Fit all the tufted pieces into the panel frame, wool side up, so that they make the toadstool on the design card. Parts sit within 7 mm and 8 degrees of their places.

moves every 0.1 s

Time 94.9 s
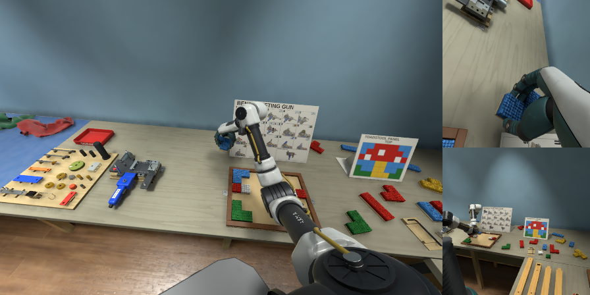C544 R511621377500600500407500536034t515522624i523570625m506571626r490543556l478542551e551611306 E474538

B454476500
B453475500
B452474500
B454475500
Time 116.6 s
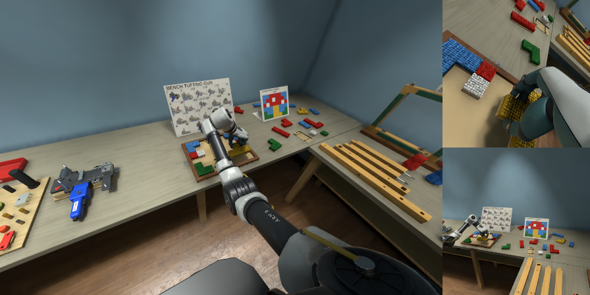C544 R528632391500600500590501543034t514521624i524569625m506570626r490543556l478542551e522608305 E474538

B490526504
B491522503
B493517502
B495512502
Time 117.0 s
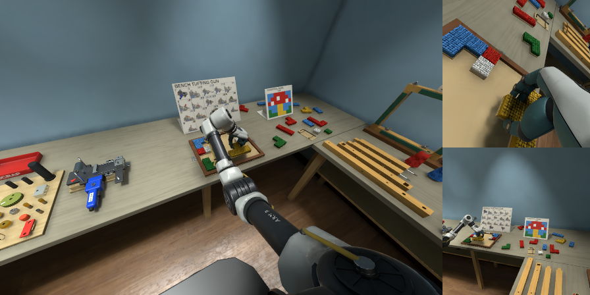C544 R528632391500600500590500543034t514521624i524569625m506570626r490543556l478542551e523608306 E474538

B497507501
hold
R500498499
Rt502516496m500492497
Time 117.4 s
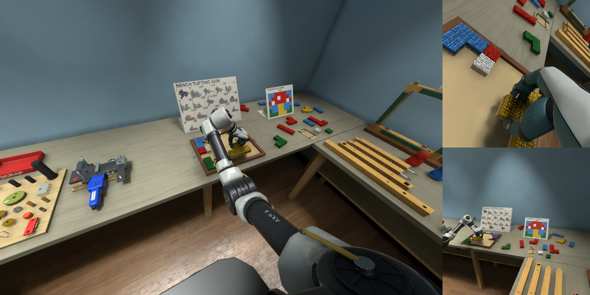C544 R528632391500600499590501543034t514521624i524569625m506570626r490543556l478542551e522608305 E474538

hold
hold
R498503500
R498510502
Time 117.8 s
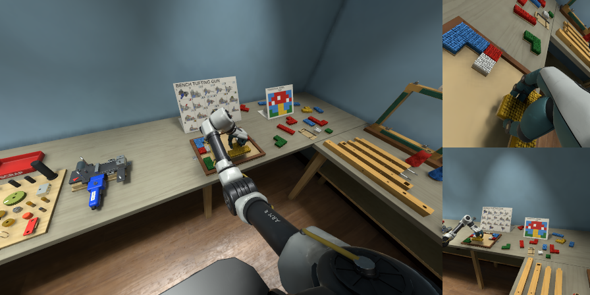C544 R527634391500600500590500543034t515521624i524569625m506570625r490543556l478542551e522608305 E474538

R498513502
R499512501
R499509499
R499506499
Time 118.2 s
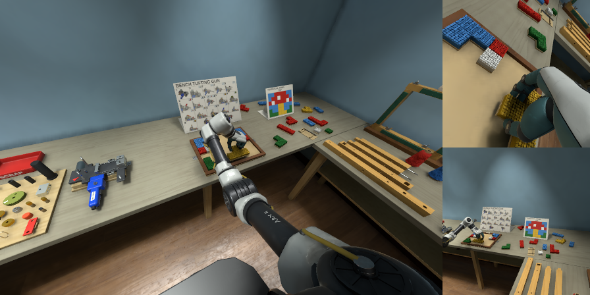C544 R527639392500600499590501543034t515521624i524569625m506570625r490543556l478542551e522608304 E474538

R500506499
R500507498
R501507497
R501506497
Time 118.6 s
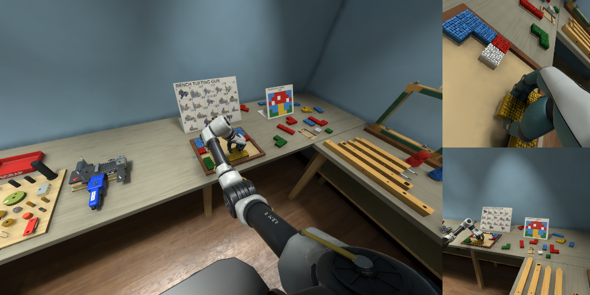C544 R527643392500600499590501543034t515521624i524569625m506570625r490543556l478542551e522609304 E474538

R500504497
R500502498t502513498i500495499m500494498
Rt501504500i500498500m500498500
Rt500499500i500501500m500501500
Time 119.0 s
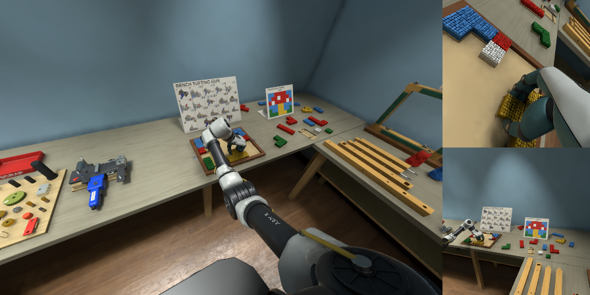C544 R527645391500600499590501543036t515520624i524570626m507570626r490543556l478542551e522610303 E474538

Rt499497500i500503500m500503500
Rt499496500i500505500m500505500
Rt500495500i500507500m500508500r500498503l501498502
Rt500498500m500505500r500497504l500499503
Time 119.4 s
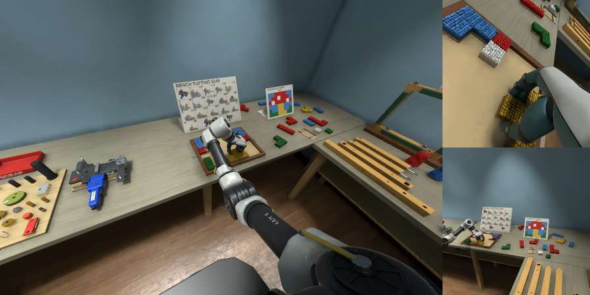C544 R527644391500600499590501543047t515515624i524576626m507577626r490542558l478541552e523610303 E474538

Rr500498506l500499504
Rl500499503
Rl501498504
Rr500500502
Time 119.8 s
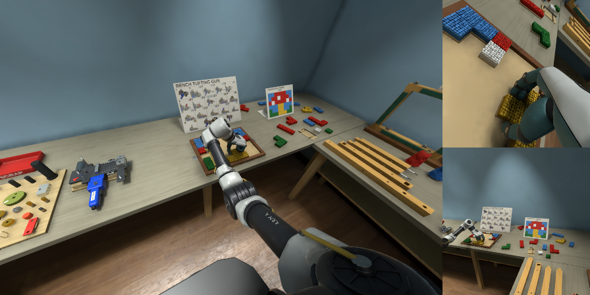C544 R527644392500600499590501543048t515515624i524578625m507578626r490540563l478539557e523610303 E474538

Rr500500502l501499503
Rr500500502
R499497499r500500502
R499490499
R500483499500501500500t500495500i500506500m500506500
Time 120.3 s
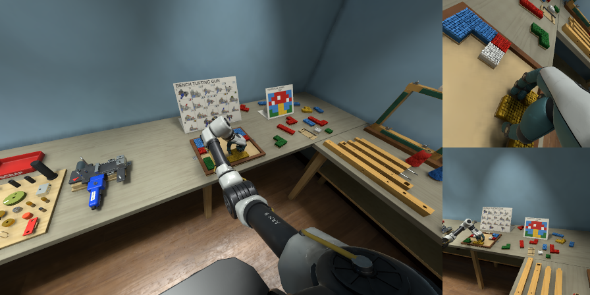C544 R527642392500600499590501543048t515515624i524578625m507578626r490540566l479539559e522610303 E474538

R502476499500505500500t500483500i500518500m500518500
R505474499500509500500t500480500i500519500m500520500l500500501
R506480500500512500500
R507490500500514500500
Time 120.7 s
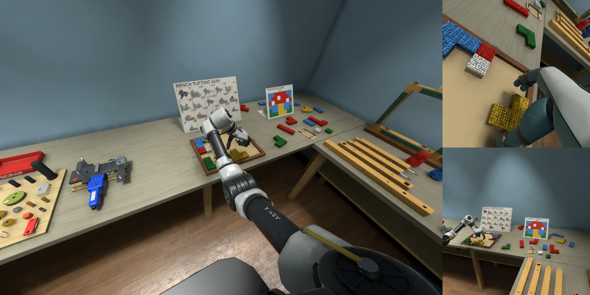C544 R529634392499600500596501530088t514495624i524598626m507598626r490540566l479539560e522605307 E474538

R506495500500512500500
R504497500500508500500
hold
hold
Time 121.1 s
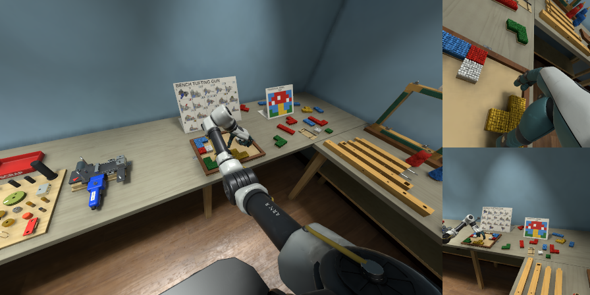C544 R531634392499600499598501520089t514494624i524598626m507599626r490540566l479539560e521601310 E474538

R500498498
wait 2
B501497500
B504492499
B507486498
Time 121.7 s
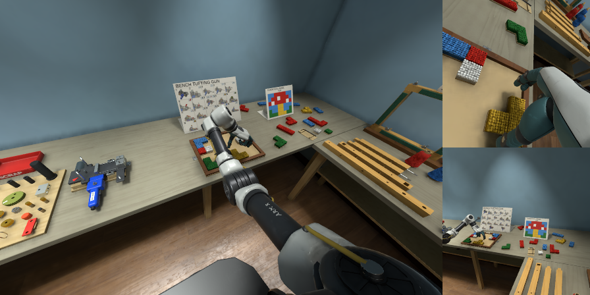C544 R531633392499600500598501520089t514494624i524598626m507599626r490540566l479539560e523602311 E474538

B510481497
B513476496
B515470495
B517465495
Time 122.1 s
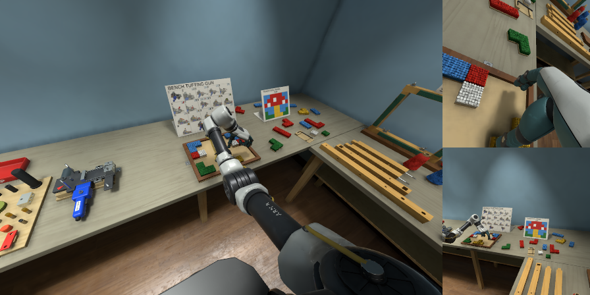C544 R531634393499600500598501520089t514494624i524598626m507599626r490540566l479539560e522601310 E474538

B520461495
B522457494
B524453493
B526449492
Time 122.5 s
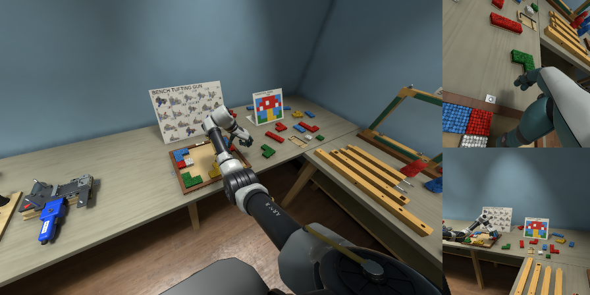C544 R531634393499600499598501520089t514494624i524598626m507599626r490540566l479539560e522601310 E474538

B528445491
B529442491
B530440491
B531438491
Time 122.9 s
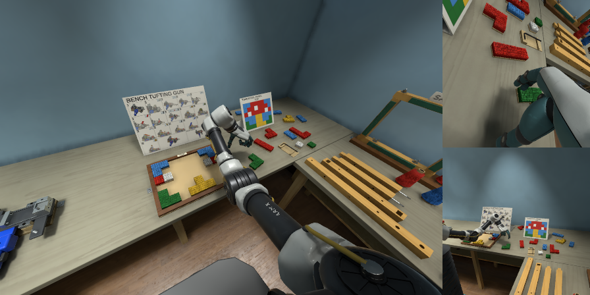C544 R531634392499600500598501520089t514494624i524598626m507599626r490540566l479539560e522602310 E474538

B532437491
B533436491
B533435490
B532435490
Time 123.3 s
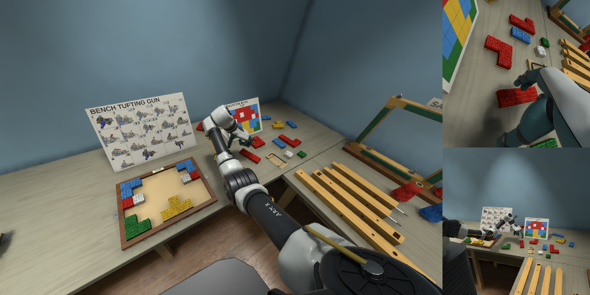C544 R531634392499600499598501520089t514494624i524598626m507599626r490540566l479539560e522602309 E474538

B532435490
B532438491
B531439491
B530440491
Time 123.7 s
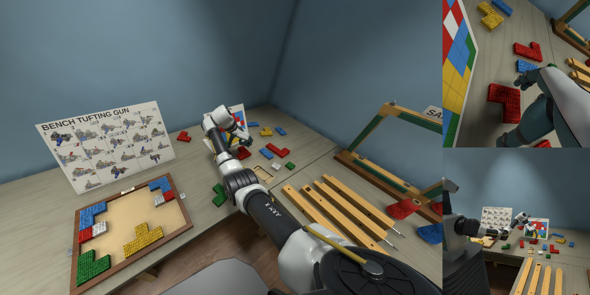C544 R531634392499600500598501520089t514494624i524598626m507599626r490540566l479539560e521602309 E474538

B529443492
B528446492
B526449492
B524453493
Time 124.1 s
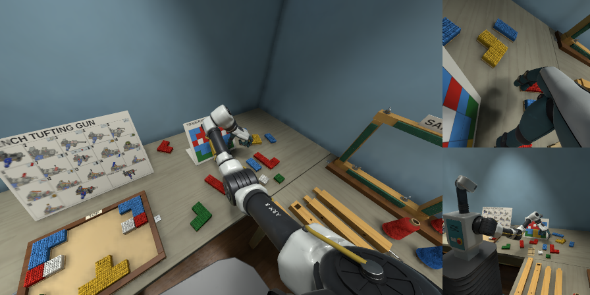C544 R531634392499600499598501520089t514494624i524598626m507599626r490540566l479539560e521602309 E474538

B522457494
B520461494
B517465495
B514471496
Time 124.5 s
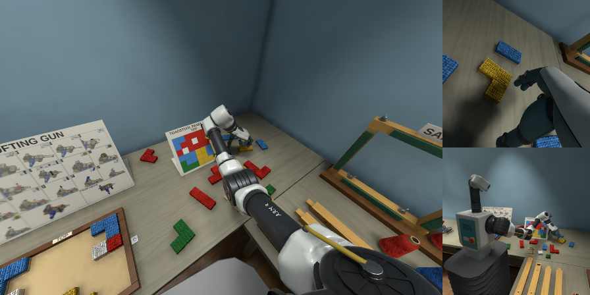C544 R531634392499600499598501520089t514494624i524598626m507599626r490540566l479539560e521602309 E474538

B512476496
B510481497
B507487498
B504492499
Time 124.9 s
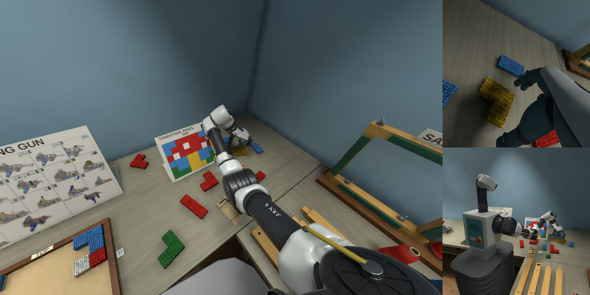C544 R530634392499600499598501520089t514494624i524598626m507599626r490540566l479539560e521602309 E474538

hold
hold
hold
hold
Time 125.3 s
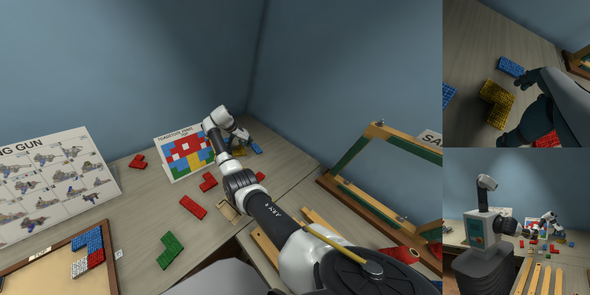C544 R531633392499600500598501520089t514494624i524598626m507599626r490540566l479539560e522602310 E474538

hold
R503505500
R505510499
R507516499500501500500
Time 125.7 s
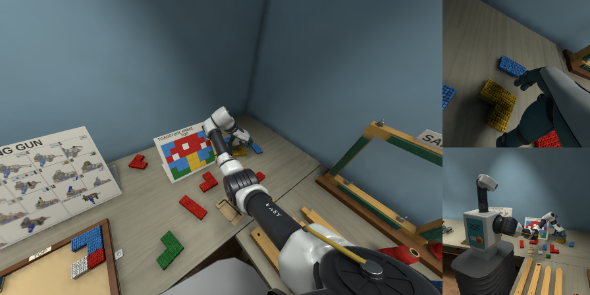C544 R532636392499600499598501520089t514494624i524598626m507599626r490540566l479539560e522602309 E474538

R507516499
R505511498
R501503499
R499500499
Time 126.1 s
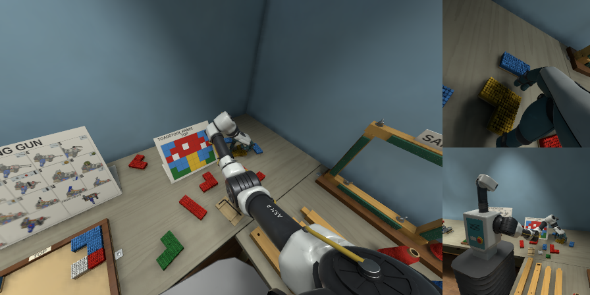C544 R534642392499600499598501519089t514494624i524598626m507599626r490540566l479539560e524604309 E474538

R499503499
R500508498
R500510498t501506500i500496500m500496500
R499508499
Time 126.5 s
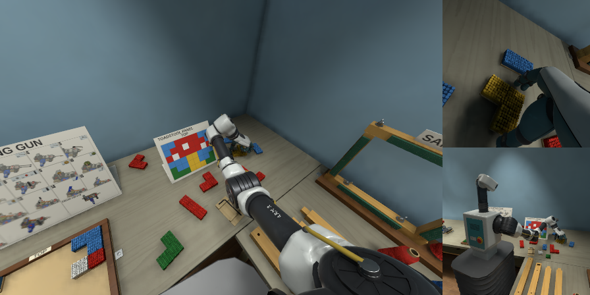C544 R534645392499600499598501519087t515496624i524597626m507598626r490540566l479539560e524604308 E474538

R499503499i500496500m500496500
R500500499t500505500i500496500m500496500
Rt500506500i500496500m500495500
Rt500501500i500500499
Rt500503501i500499500m500499500
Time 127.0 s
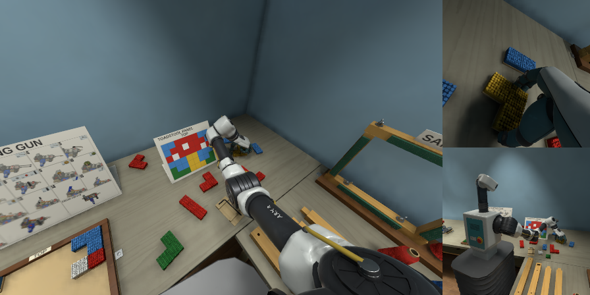C544 R534647393499600499598501519077t515501624i524593625m507592626r490540566l479539560e524604308 E474538

R499497498t500510501i499496501m500497500r500500499l500501498
R499495498t500517500i499493501m500494499r500500497l501500497
R500489499t500518500i499492501m500492500l501500497
R500481499i500491501r500500497l501500497
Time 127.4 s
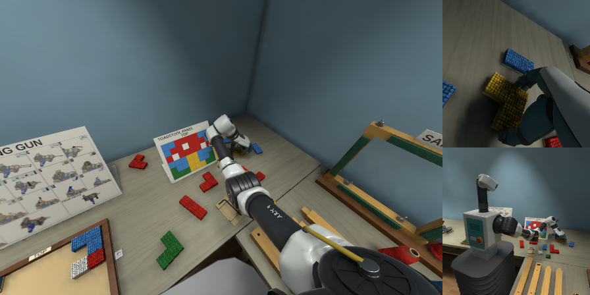C544 R534644393499600499598501519074t515504625i523593626m507593626r490540563l479539557e524604308 E474538

R500471499500498500500t501516500m499492500r500500497
R500465499500495500500r500500497l500500498
R500466498500490500500r500500497l500500498
R499470498500486500500
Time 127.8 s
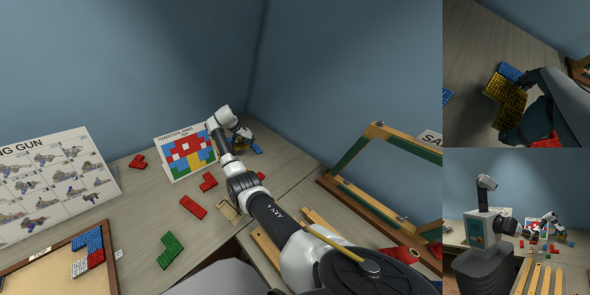C544 R534631392499600499595501530074t515503625i524592626m506593626r490540560l479539554e524604309 E474538

R499474499500484500500m500492499r500501497l500501498
R499476499500483500500
R499478499500482500500
R499479499501482500500r499501499l500501499
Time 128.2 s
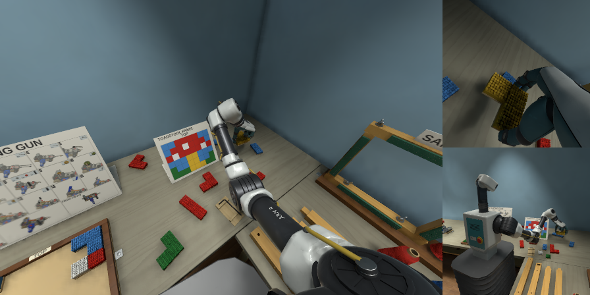C544 R534622393499600499585501553074t515503625i524592626m506592625r490541557l479540552e527606308 E474538

R498478499501483500500
R498478499500482500500
R499478499500482500500r500501499l500501499
R499478499501482500500
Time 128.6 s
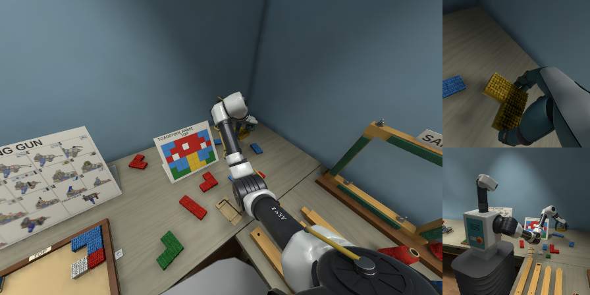C544 R533613393499600499568501574074t515503625i524592626m506592625r490542556l478541551e529607308 E474538

R499478499501482500500
R499478499500482500500
R499477498500482500500
R498478498500482500500
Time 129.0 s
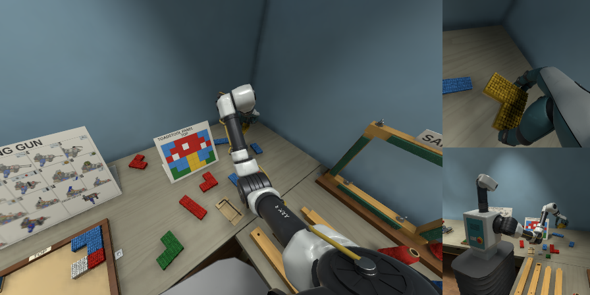C544 R533605393500600499545501589074t515503625i524592626m506592625r490542556l478542551e533606309 E474538

R499478499500482500500
R499478499500482501500
R499479499501483501500
R499481499501485500500
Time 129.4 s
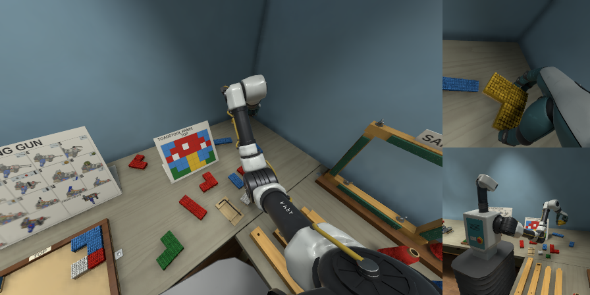C544 R532596393499600500521500598074t515503625i524592626m506592625r490542556l478542551e538603312 E474538

R499485499500489500500
R498489499500493500500
R499493498500496500500
hold
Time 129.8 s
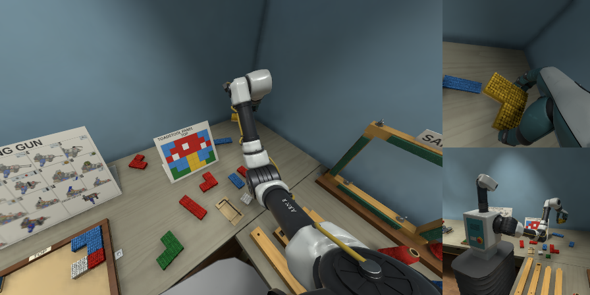C544 R532593393500600499511501599074t515503625i524592626m506592625r490542556l478542551e539600314 E474538

hold
hold
B499501502
B496503508
B492507518
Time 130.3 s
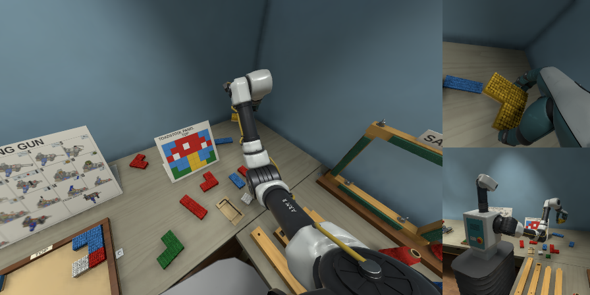C544 R532593393499600499511501599074t515503625i524592626m506592625r490542556l478542551e539600313 E474538

B487510527
B482513535
B478516544
B475519552
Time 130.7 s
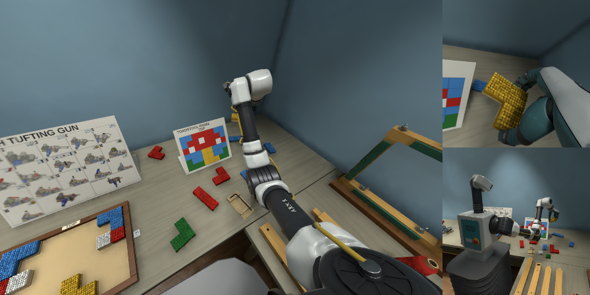C544 R532593392499600499511501599074t515503625i524592626m506592625r490542556l478542551e539601313 E474538

B472521559
B468523565
B466524569
B464526573
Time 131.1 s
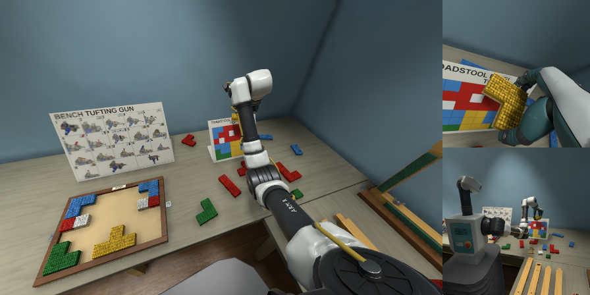C544 R532593392499600499511501599074t515503625i524592626m506592625r490542556l478542551e540601313 E474538

B462527577
B461527579
B460528581
B460528579
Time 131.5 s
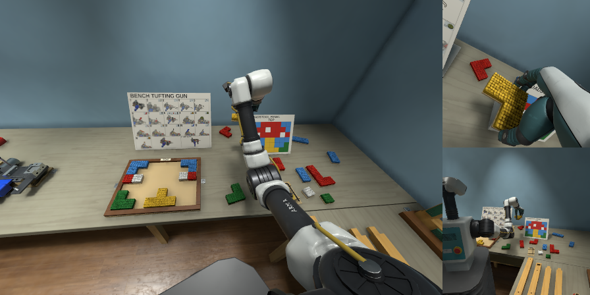C544 R533593393500600499511501599074t515503625i524592626m506592625r490542556l478542551e540601314 E474538

B460528580
B462526577
B464525572
B466524569
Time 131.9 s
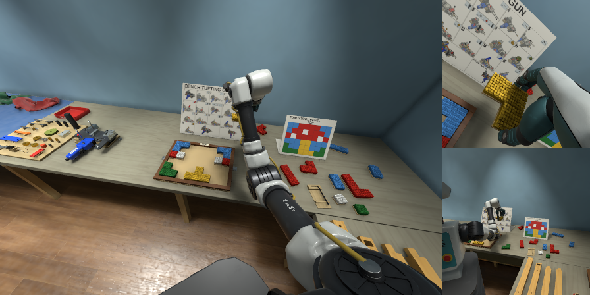C544 R533593393500600499511501599074t515503625i524592626m506592625r490542556l478542551e540601314 E474538

B469522564
B473520557
B476518550
B479516542
